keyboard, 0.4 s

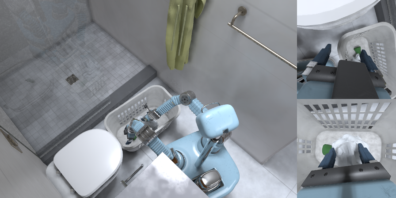R -17 2053 980, -38 87 32, 64 0 77, 70. L -156 1846 710, -34 94 -6, -18 0 98, 94. Camera 2301, 0 87 49, 100 0 0

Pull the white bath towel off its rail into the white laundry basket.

R> d10 r83 s9
